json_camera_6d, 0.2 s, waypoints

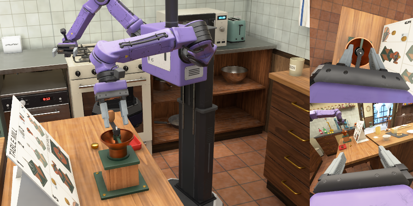R -466 -254 1799, 7 43 -90, -100 3 -7, 94. L -116 58 1052, 18 98 -10, -94 14 -31, 46. Base. Camera 650, -2 -93 -36
{"right": {"position": [-0.466, -0.254, 1.799], "rotation": [-0.003, -0.904, -0.428, -0.997, 0.035, -0.066], "gripper": 0.094}, "left": {"position": [-0.116, 0.058, 1.052], "rotation": [0.291, -0.150, -0.945, -0.940, 0.139, -0.312], "gripper": 0.046}, "base": [0.000, 0.000, 0.000]}

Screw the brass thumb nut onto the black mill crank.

{"right": {"position": [-0.466, -0.254, 1.799], "rotation": [-0.004, -0.904, -0.427, -0.997, 0.035, -0.065], "gripper": 0.094}, "left": {"position": [-0.126, 0.006, 1.052], "rotation": [0.438, -0.116, -0.891, -0.878, 0.155, -0.452], "gripper": 0.046}, "base": [0.000, 0.000, 0.000]}
